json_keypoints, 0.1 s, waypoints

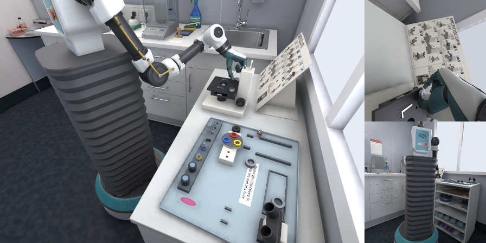R 488 -413 957, -17 -39 -91, 92 -40 0, 15, tips 15 25 125, 15 69 125, 6 43 74, -10 40 65, -22 39 59. Base. Camera -228 -880 1382, 48 60 -65, 77 -64 -3
{"arm": {"points": [508.7, -365.8, 1065.2, 472.2, -405.5, 956.6, 504.7, -419.7, 956.6], "thumb": [14.5, 25.3, 124.5], "index": [15.0, 68.6, 125.3], "middle": [6.2, 43.0, 73.8], "ring": [-9.7, 40.2, 64.7], "little": [-21.8, 38.9, 59.3]}, "base": [0.0, 0.0, 0.000]}

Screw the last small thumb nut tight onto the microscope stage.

{"arm": {"points": [506.3, -367.8, 1065.7, 472.6, -408.6, 957.0, 499.3, -420.2, 957.0], "thumb": [14.7, 27.9, 124.2], "index": [15.0, 61.7, 125.4], "middle": [6.0, 43.4, 72.5], "ring": [-9.7, 40.2, 65.4], "little": [-21.6, 38.9, 59.4]}, "base": [-0.3, -0.2, 0.001]}
